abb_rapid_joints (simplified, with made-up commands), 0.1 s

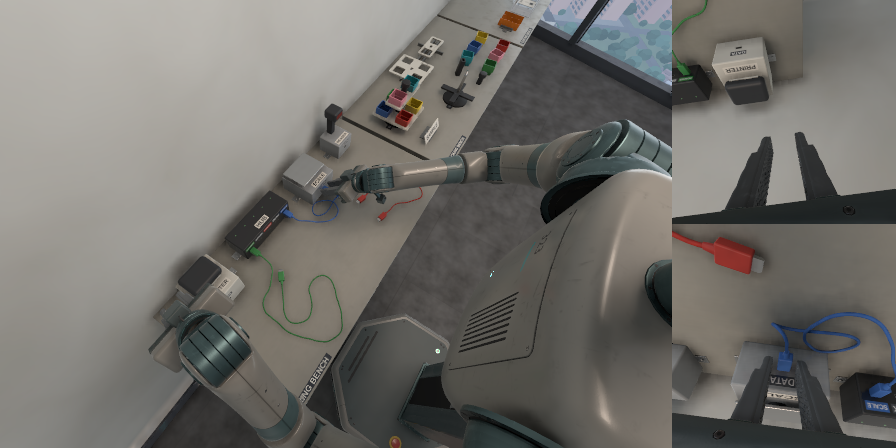R joints 11 43 -41 107 6 -57 53, 598 -312 51, 68 -1 -74, 1 100 0, 30. L joints 17 9 -4 137 6 -108 10, 587 251 311, 70 0 -71, -1 100 0, 30. Torso joints 874. Base. Camera 264 214 935, 23 -42 -88, -83 -55 4
T_ROB_R: MoveAbsJ [10.8,42.7,-40.6,107.3,5.8,-56.6,52.8], v10, fine, tool0;
T_ROB_R: g_MoveTo 29.8;
T_ROB_L: MoveAbsJ [16.9,8.9,-4.0,137.0,6.0,-108.3,10.0], v10, fine, tool0;
T_ROB_L: g_MoveTo 29.7;
Set_torso [873.6];
Set_base [0.0,0.0,0.0];

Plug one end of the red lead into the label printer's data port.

T_ROB_R: MoveAbsJ [10.6,43.0,-40.5,108.0,6.0,-57.1,52.9], v30, fine, tool0;
T_ROB_L: MoveAbsJ [16.9,8.9,-4.1,137.0,6.0,-108.2,10.0], v10, fine, tool0;
Set_base [0.1,0.1,0.0];
